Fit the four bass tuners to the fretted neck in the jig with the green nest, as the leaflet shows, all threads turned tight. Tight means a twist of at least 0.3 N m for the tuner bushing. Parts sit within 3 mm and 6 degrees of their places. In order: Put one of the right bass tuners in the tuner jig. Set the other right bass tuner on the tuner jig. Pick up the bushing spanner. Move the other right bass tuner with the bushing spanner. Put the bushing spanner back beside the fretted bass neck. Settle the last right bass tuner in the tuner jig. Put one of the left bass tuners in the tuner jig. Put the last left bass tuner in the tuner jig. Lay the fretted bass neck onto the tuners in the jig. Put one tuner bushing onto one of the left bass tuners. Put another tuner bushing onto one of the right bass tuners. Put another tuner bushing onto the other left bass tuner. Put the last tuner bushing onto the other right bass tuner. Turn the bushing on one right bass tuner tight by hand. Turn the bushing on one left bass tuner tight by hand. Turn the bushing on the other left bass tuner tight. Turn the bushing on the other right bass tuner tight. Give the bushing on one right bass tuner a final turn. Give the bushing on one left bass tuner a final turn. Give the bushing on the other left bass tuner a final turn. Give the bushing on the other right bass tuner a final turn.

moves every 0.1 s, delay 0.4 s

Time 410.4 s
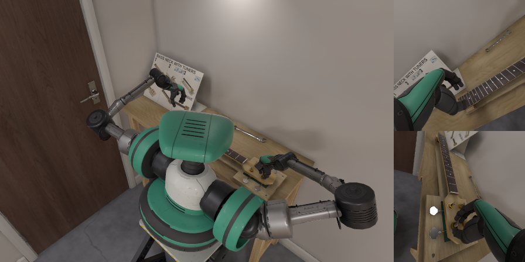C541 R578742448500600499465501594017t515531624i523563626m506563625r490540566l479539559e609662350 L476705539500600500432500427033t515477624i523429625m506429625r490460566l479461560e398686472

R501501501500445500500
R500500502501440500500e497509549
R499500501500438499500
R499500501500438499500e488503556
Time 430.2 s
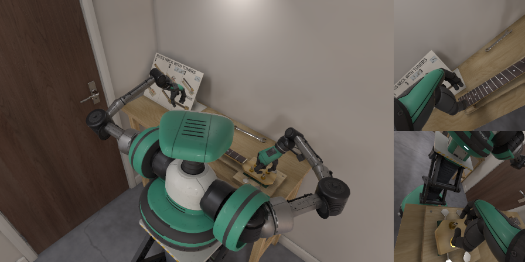C541 R578741449499600500404499471014t517526607i517568607m507543574r490540566l479539560e609684378 L476705539500600500432500427033t515477624i523429625m506429625r490460566l479461560e398685472

hold
hold
hold
R499500499500515499500e504496488
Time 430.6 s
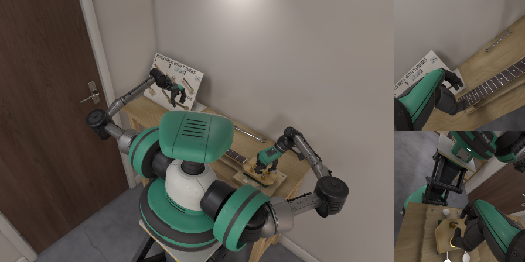C541 R579741449500600500405500470014t517526607i517568607m507543574r490540566l479539560e608684378 L476705539500600500432500427033t515477624i523429625m506429625r490460566l479461560e398685472

R499500498500531499500
R500499498500540500500
R500499498501541501500e507496463
R501499499501541501500 Le499503500
R501500499501538501500
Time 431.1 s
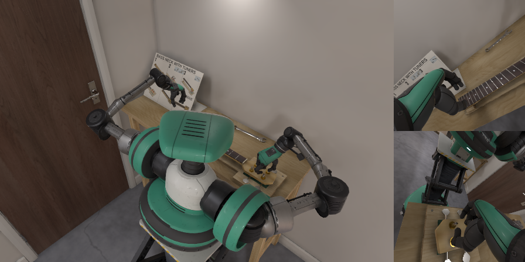C541 R578741449501600500402501482014t517526607i517568607m507543574r490540566l479539560e610683374 L476705539500600500432500427033t515477624i523429625m506429625r490460566l479461560e398685472

R500510500500525501500
R500519500
R500524500500502500500
R500520500e500505502
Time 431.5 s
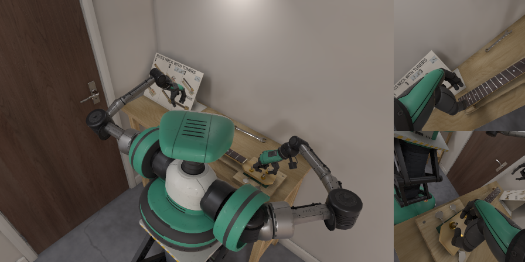C541 R579741449501600500407501538014t517526607i517568607m507543574r490540566l479539560e612682359 L476705539500600500432500427033t515477624i523429625m506429625r490460566l479461560e398686472

R500513500
R500506500
hold
hold
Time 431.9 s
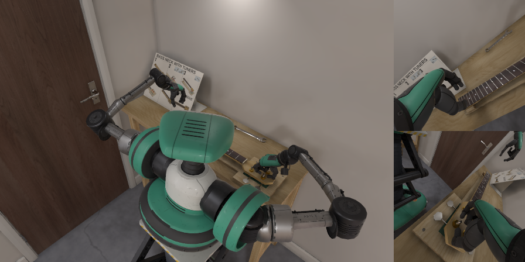C541 R579748449500600499414500552014t517526607i517568607m507543574r490540566l479539560e612685358 L476705539500600500432500427033t515477624i523429625m506429625r490460566l479461560e398686472

hold
R500499499t501500500
R500497499
R500496500
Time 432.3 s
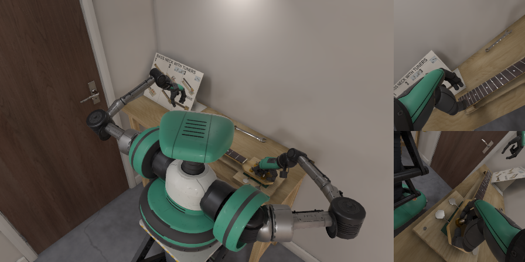C541 R579750449500600500414500551014t517526607i517568607m507543574r490540566l479539560e612685358 L476705539500600500432500427033t515477624i523429625m506429625r490460566l479461560e398686472

R499497500
Rm499500500
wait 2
R499500500500499500500
R498500500
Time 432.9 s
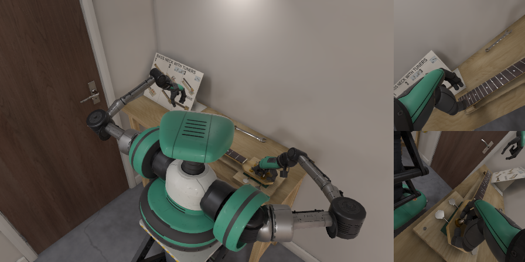C541 R578750449500600500414500551014t518526607i517568607m507543574r490540566l479539560e612684358 L476705539500600500432500427033t515477624i523429625m506429625r490460566l479461560e398686472

R498500500500499500500m501501500
R499500499
hold
hold
hold
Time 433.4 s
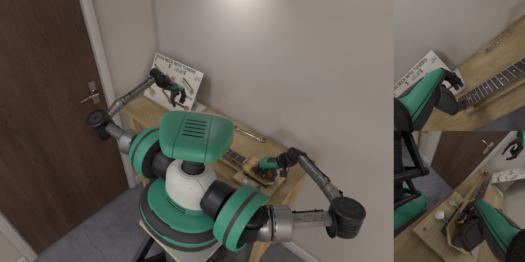C541 R578750449500600500414500551014t518526607i517568607m506543574r490540566l479539560e612685358 L476705539500600500432500427033t515477624i523429625m506429625r490460566l479461560e398686472

Rt500505500i501495501m500500501
hold
Ri501495500
Ri501494500
Ri500494500
Rt500501500i500500499
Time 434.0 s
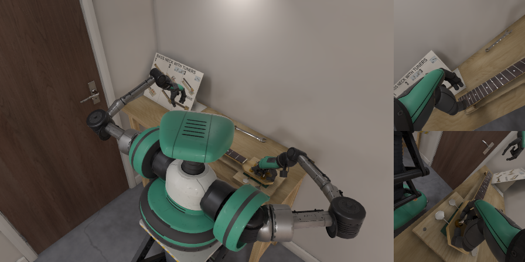C541 R578750449500600500414500550011t518528607i517566608m507544574r490540566l479539560e612685358 L476705539500600500432500427033t515477624i523429625m506429625r490460566l479461560e398686472

Rt500503500
Rt500504500
Rt500499499i500499500
Rt501511493i502487494m500499498r500501498l500500498
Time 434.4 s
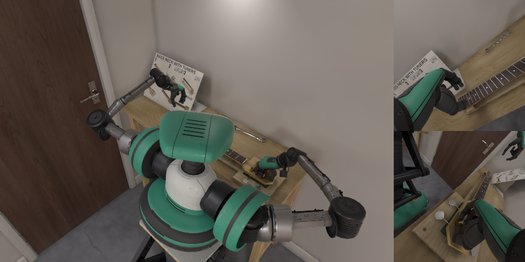C541 R578749449500600500414500550006t518532607i518561609m507544574r490540566l479539560e612685358 L476705539500600500432500427033t515477624i523429625m506429625r490460566l479461560e398686472

Rt503522485i505477486m500500497r500500497
Rt505529479i507472478l501500497
R500501499501509500500m500500497r500500497
R501501499501525500500t504530478m500500497r500500497l501501497
R500501499500537500500i507471477m500500497r500500497e500488476
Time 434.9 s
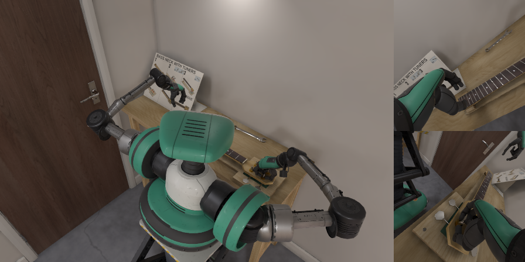C541 R578749449500600499414500550004t518533606i518561607m507544574r490540566l479539559e612684358 L476705539500600500432500427033t515477624i523429625m506429625r490460566l479461560e398686472

R500501499500542500500m500500497r500500497l500500498
R500501499501538501500m500500497r500500497l500500498
R500500500501528501500
R501500500500520501500t507528478m500500497r500501497l500501498
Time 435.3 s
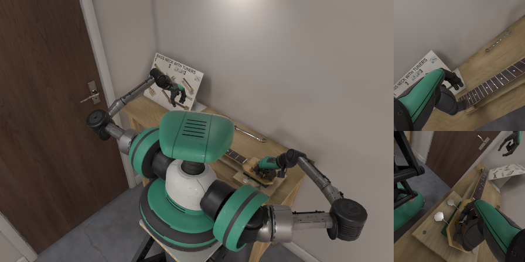C541 R578749448501600500426501567004t517535606i518562608m507544570r490540562l479540556e612682353 L476705539500600500432500427033t515477624i523429625m506429625r490460566l479461560e398686472

R501501500500518500500e499494500
R501501499500518500500i507470476m500500497l500501498
R500501499500517500500
R500501499499517500500m500501498r499501499l500501499
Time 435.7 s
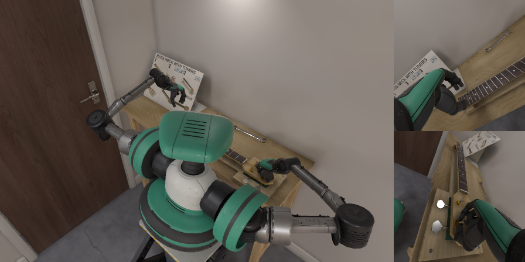C541 R578749448500600500463500593003t515535606i518562608m507544567r491540559l479540553e612679348 L476705539500600500432500427033t515477624i523429625m506429625r490460566l479461560e398686472

R501501499499517500500
R501501499500517500500
R501501499500517500500r500502499
R501501499500518500500
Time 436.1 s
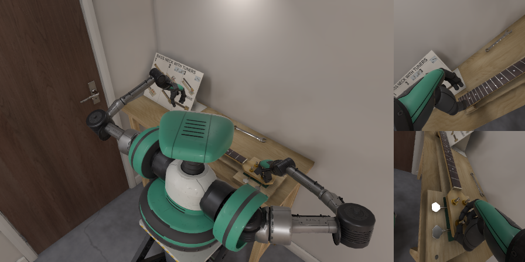C541 R578749448500600500486500599003t515535606i518563608m507544564r491541557l479541551e612678348 L476705539500600500432500427033t515477624i523429625m506429625r490460566l479461560e398686472

R502501499500518500500
R502501499500515500500
hold
hold
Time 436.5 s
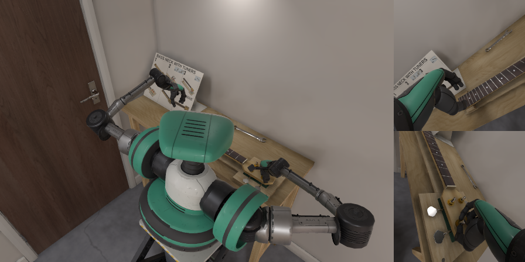C541 R578749448500600500509500600004t514535606i519563608m507545563r490542556l478542551e612679349 L476705539500600500432500427033t515477624i523429625m506429625r490460566l479461560e398686472

hold
Rt506516491i502482490
Rt500499500i500499500
Ri499501500
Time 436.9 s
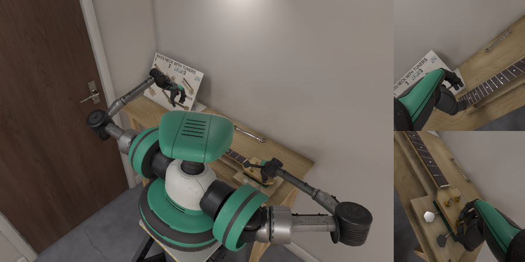C541 R577749448500600501524499597004t512536606i519563608m507545563r490543556l478542551e612680351 L476705539500600500432500427033t515477624i523429625m506429625r490460566l479461560e398686472

Rt498498500i497503500
Rt499497500i499503500
Rt499496500i499503500
Rt501493500i498505499m500499504r500498504l500498502
Rt503494500i498503499m500498507r500499504l501497503
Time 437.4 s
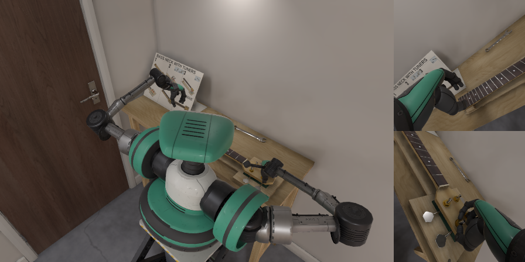C541 R578750448500600500525499597005t513535606i519564609m507545563r490543556l478542551e612680351 L476705539500600500432500427033t515477624i523429625m506429625r490460566l479461560e398686472

Rt504496500i499501499m500498507r500498507l501498505
Ri500499500m500499507l500499503
R500496500500491500500t502499500r500500504l500500502e499494497
R499490500499476500500r500500502l500500502e499486490
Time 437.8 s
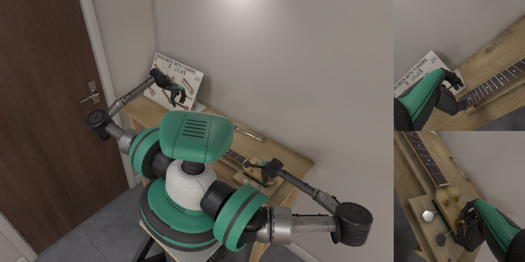C541 R578750448500600500525500597012t512529606i518568608m507545565r490542557l478541552e612680351 L476705539500600500432500427033t515477624i523429625m506429625r490460566l479461560e398686472

R500485500499464500500m499501502r500500502e498482488
R501482500500461500500e498487491
R501481501501461500500r500500502l500500502e499493496
R503485503500461500500r500499501e501505506
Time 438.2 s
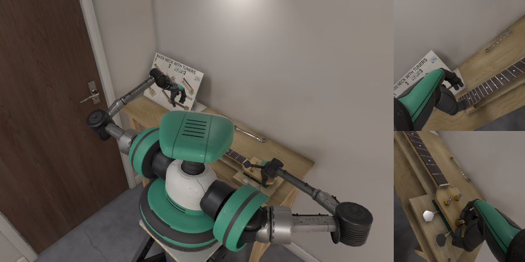C541 R578749448500600500517500599014t516527606i517568608m507543573r490541563l478539556e612678349 L476705539500600500432500427033t515477624i523429625m506429625r490460566l479461560e398686472

R508490510500459500500e503518517
R512497515500457500500
R515499518500453501500
R515500519500452501500
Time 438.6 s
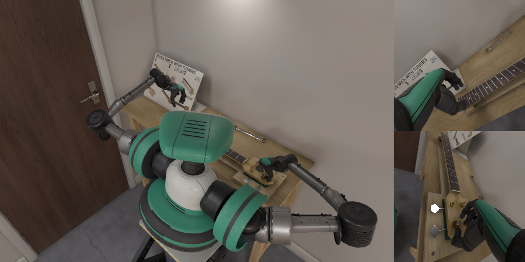C541 R578742448501600499464501593014t517526606i517568608m506544574r490541565l478539558e612675348 L476705539500600500432500427033t515477624i523429625m506429625r490460566l479461560e398686472

R510504514500466501500
R504509506500485500500
R501514500500497499500
R500515498
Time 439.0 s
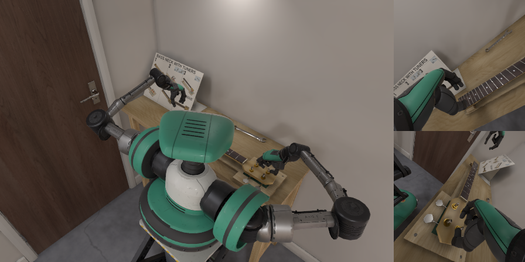C541 R583740454501600499417501555014t517526606i517568608m506544574r490540566l478539559e612683363 L476705539500600500432500427033t515477624i523429625m506429625r490460566l479461560e398686472

R500515499
R500514500e500502501
R501510501
R500505501
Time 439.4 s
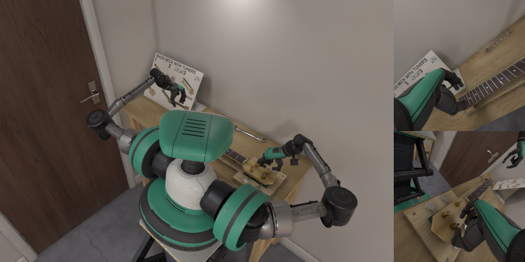C541 R585744456500600500407500536014t517526606i517568608m506544574r490540566l478539559e611686368 L476705539500600500432500427033t515477624i523429625m506429625r490460566l479461560e398686472

R500502500
hold
Rm501500501
Rm501499501
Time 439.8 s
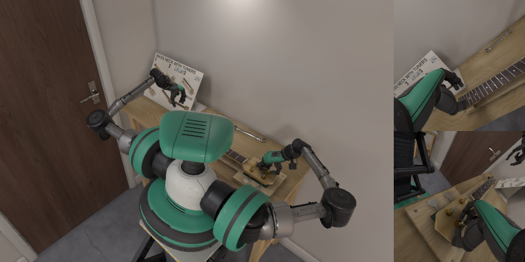C541 R585749457500600500407500536015t517526606i517568608m506544574r490540566l478539559e611687369 L476705539500600500432500427033t515477624i523429625m506429625r490460566l479461560e398686472

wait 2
Rt501505500i500495500
hold
Ri501495500m499500499
Ri500495500
Ri501495500
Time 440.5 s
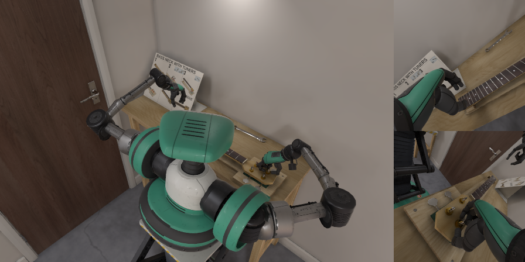C541 R585750457500600500407501536014t517526606i517568608m507543575r490540566l478539559e611687369 L476705539500600500432500427033t515477624i523429625m506429625r490460566l479461560e398686472

Rt500501500i500495500
Rt500503500i500500499
Rt501509496i502490494m500500499r500500499
Rt503520488i505480486m500500497r500500497l501501498
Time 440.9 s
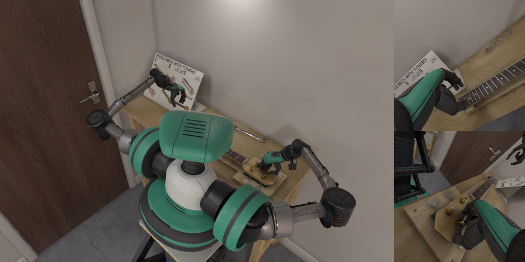C541 R585750457500600500407501536006t518531606i518562608m506543574r490540566l478539559e611687369 L476705539500600500432500427033t515477624i523429625m506429625r490460566l479461560e398686472

R500500499t503521487i505479486
R500500499500506500500t503524484i505476483m501500497r500500497l501501497
R501499499500517500500t503526482i506474480m501500497r500500497
R501499499501527500500t504529479i507472477m500500497l500500498
R502500499501532500500m500500497r500500497l500500498e503491475
R501500499501533500500m500500497r500500497l500500498
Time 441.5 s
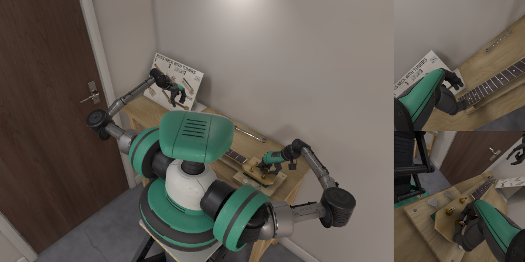C541 R585750457501600499408501538004t517533606i518560608m506543571r490540563l479540557e611687368 L476705539500600500432500427033t515477624i523429625m506429625r490460566l479461560e398686472

R501499499500533500500m500500497l500501498
R501499499501530501500
R501499499501524501500t507527478m500500497r500501498l500501498
R501499499501520500500e500490492
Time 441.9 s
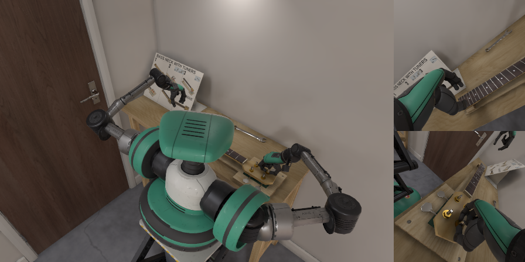C541 R585750456501600500426501567003t516534607i519561608m506543568r490540560l479540555e612684360 L476705539500600500432500427033t515477624i523429625m506429625r490460566l479461560e398686472

R501499500500518500500
R501499499500517500500m500502499r499501499l500501499
R501499499500517500500
R501499499500517500500e499492499
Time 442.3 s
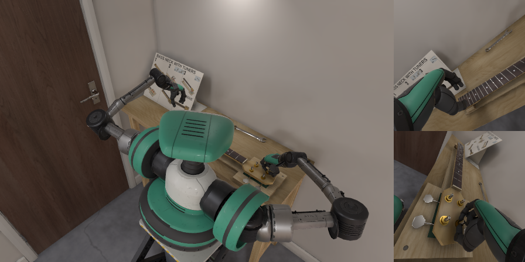C541 R585750456500600500459500591003t515534607i518561608m506543564r491541557l478541552e612680355 L476705539500600500432500427033t515477624i523429625m506429625r490460566l479461560e398686472

R501499499500518500500r500502499
R501500499500518500500
R501500499500518500500
R501500499499517500500
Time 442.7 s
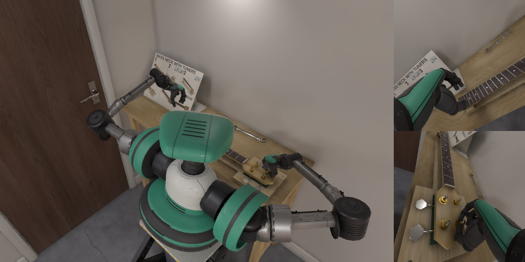C541 R585750456500600500481500598004t515534607i519562608m506545563r490541556l478542551e612678354 L476705539500600500432500427033t515477624i523429625m506429625r490460566l479461560e398686472

R502500499499518500500
R502500499500515500500
R503500499500509500500
R503500499500504500500t512527477
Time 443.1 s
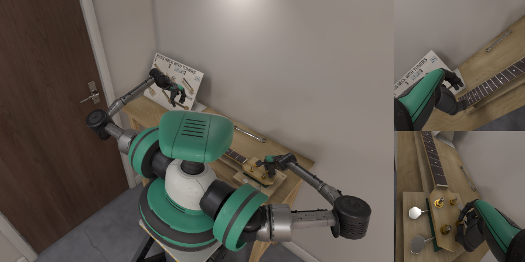C541 R585750456500600500501500600004t512535607i519562609m506545563r490543556l478542551e612677354 L476705539500600500432500427033t515477624i523429625m506429625r490460566l479461560e398686472

hold
hold
Rt512525482i504474481
Rt505510495i501489495
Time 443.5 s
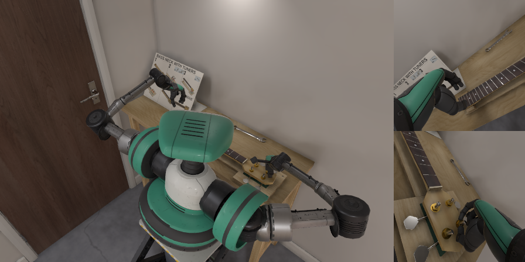C541 R585750456500600500516500599004t511535607i519562609m506545563r490543556l478542551e612678355 L476705539500600500432500427033t515477624i523429625m506429625r490460566l479461560e398686472

Rt500499500i500501500
hold
Rt499498500i499503500
Rt500497500i500503500
R500500499t500494500i499505500m500500501r500499501l500500501
Rt503493501i499506499m500499505r500498504l500498503
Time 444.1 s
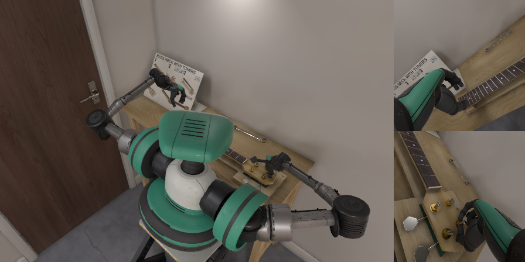C541 R585749456500600500517500599005t511534606i519563609m506545563r490543556l478542551e612678355 L476705539500600500432500427033t515477624i523429625m506429625r490460566l479461560e398686472

Rt504495500i498503499m500498507r500499504l501498506
Rt505498500i499500499m500498508r500499507l500498503
R500499500500498500500m500500506r500499505l501498503e500495500
R499495500499486500500m500500504r500500503l501499503e499488499
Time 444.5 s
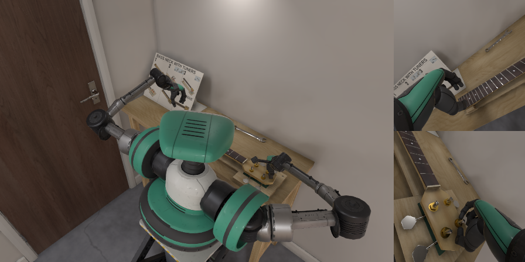C541 R586750456500600500518500598014t512527607i518569608m506545566r490541558l478541553e612678355 L476705539500600500432500427033t515477624i523429625m506429625r490460566l479461560e398686472

R500489500499473500500t501500500r500500502l501499503e498485497
R500484500500465500500m500500502r500500502e499491494
R501484500501462500500l500500502e500499497
R501484500501462500500l500500501e502516500
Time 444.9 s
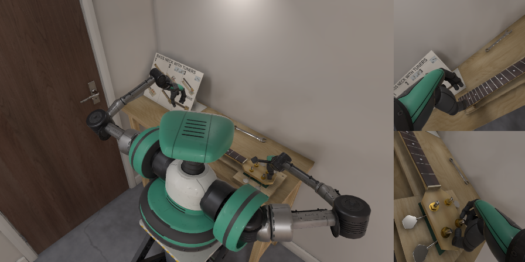C541 R585749456500600499505501600014t516526607i517568608m506543573r490541564l479539558e612676355 L476705539500600500432500427033t515477624i523429625m506429625r490460566l479461560e398686472

R497483505500459500500r500500501e502522512
R485492514499454500500
R474496525500449500500
R469500530500446500500
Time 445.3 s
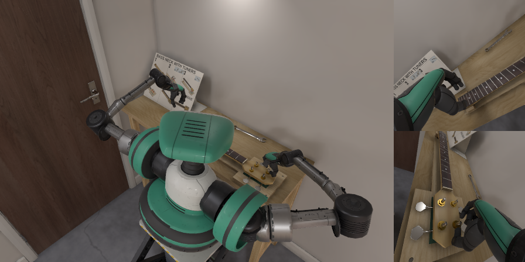C541 R585743456501600500461501592014t517527607i518568608m506544574r490541565l479539559e612676354 L476705539500600500432500427033t515477624i523429625m506429625r490460566l479461560e398686472

R473502526500454501500e483511564
R484506514500473501500
R495511503
R501515498
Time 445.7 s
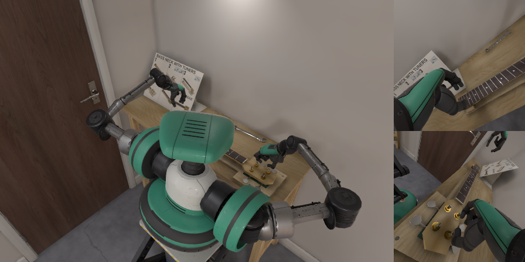C541 R577740464501600500412501547014t517527607i518568608m506544574r490541566l479539560e610684373 L476705539500600500432500427033t515477624i523429625m506429625r490460566l479461560e398686472

R501516499
R500515500
R499513501
R500508500
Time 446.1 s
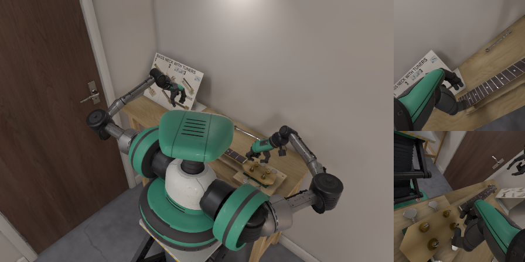C541 R573744467500600500403500525014t517527607i518568608m506544574r490541566l479539560e607687383 L476705539500600500432500427033t515477624i523429625m506429625r490460566l479461560e398686472

hold
R501501499
hold
hold
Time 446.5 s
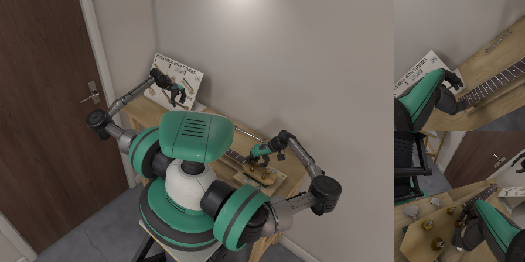C541 R573749468500600500403500525014t517527607i518568608m506544574r490541566l479539560e606689383 L476705539500600500432500427033t515477624i523429625m506429625r490460566l479461560e398686472

hold
R501500500500505500500
R502499500500509500500m499500500
R501499499500508500500
hold
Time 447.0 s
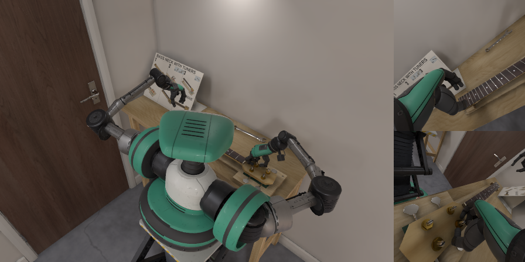C541 R573750467500600500403500525014t517527607i518568608m506544574r490541566l479539560e606690383 L476705539500600500432500427033t515477624i523429625m506429625r490460566l479461560e398686472

hold
hold
Rt501505500i500495500m501500500
hold
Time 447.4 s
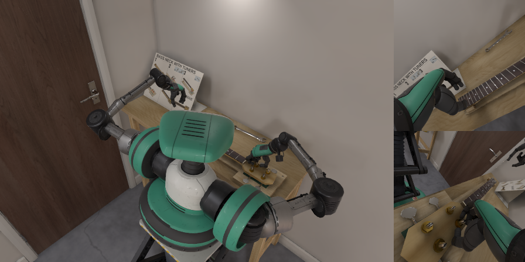C541 R573750467500600499406500534014t517527607i518568608m506544575r490541566l479539560e607689381 L476705539500600500432500427033t515477624i523429625m506429625r490460566l479461560e398686472

Ri500495500
Ri501495500
R500500500i501495500
Rt500501500i500500499
Rt500502499i500501499
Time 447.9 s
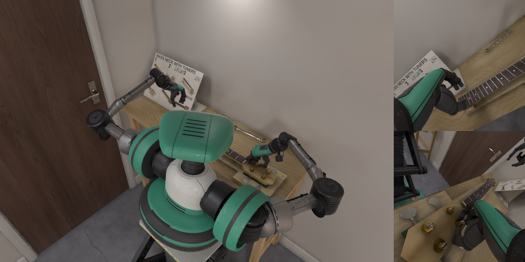C541 R573750467500600499406500534008t518530607i518564608m506544574r490541566l479539560e607689381 L476705539500600500432500427033t515477624i523429625m506429625r490460566l479461560e398686472

Rt500504499
Rt500504500
Rt500503498i500496498
Rt501511494i502487494m500500497r500500497l500501498
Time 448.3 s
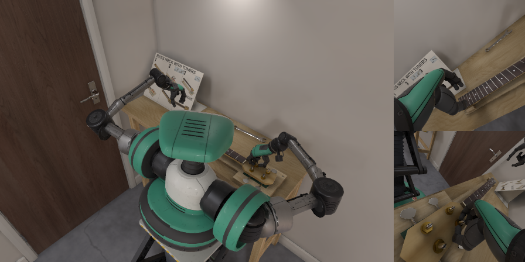C541 R573750468500600499406500534006t518532607i518563608m507544574r490541566l479539560e607689381 L476705539500600500432500427033t515477624i523429625m506429625r490460566l479461560e398686472

Rt502519488i504480488l501500497
R500499499500508500500t503521487i505479487m500500497r500500497e503495493
R501499499500522500500i505479486m500500497r500500497l501501497
R501499499501534500500t503522486m500500497r500500497l501500498
R501499499501539500500t504524483i506476483m500500497l500500498e508484474
